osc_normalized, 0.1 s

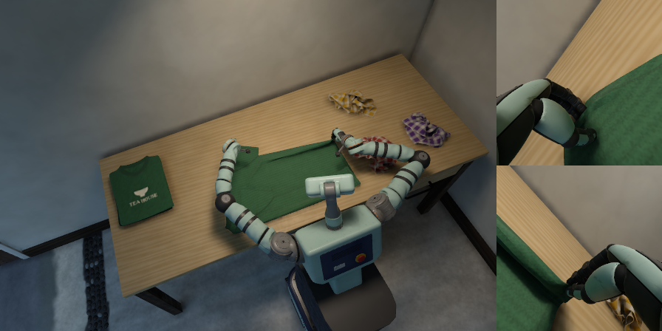R 609 -270 854, 38 0 -93, 93 0 38, 0, tips 12 31 105, 18 42 106, 4 41 106. L 779 220 814, 2 0 -100, -98 21 -2, 24, tips 11 -20 104, 18 -58 105, 3 -56 105. Base. Camera -255 395 2394, 50 -11 -86, -36 -93 -9

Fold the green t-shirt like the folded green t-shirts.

[0.000, 0.000, 0.000, 0.000, 0.000, 0.000, 1.00, 0.000, 0.000, 0.000, 0.000, 0.000, 0.000, 0.000, 0.000, 0.000, -0.007, 0.002, 0.000, 0.000, 0.000, 0.000, 0.60, -0.001, -0.012, 0.000, 0.000, 0.007, 0.000, 0.000, 0.009, 0.000, 0.000, 0.000, 0.000]
